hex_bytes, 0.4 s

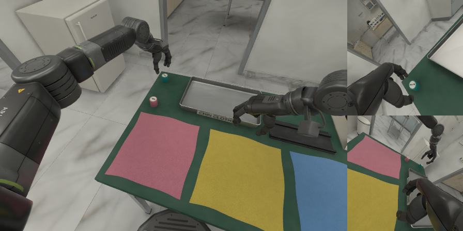R 229 411 281, 0 100 0, -78 0 63, 52, tips 15 13 124, 24 80 125, 6 81 125, -10 40 66, -22 39 60. L -54 429 618, 1 100 -1, -56 0 -83, 51, tips 15 -14 125, 24 -80 126, 7 -80 125, -10 -40 66, -21 -39 60. Base. Head 6 49. Camera 518, 0 78 62, 100 1 0

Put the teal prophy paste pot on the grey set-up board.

7FD7FC8018008008007488008008008008008008008008008008008008008008007F977191C7FA806807770800800800800800800800800800800800800800800800800800800800800
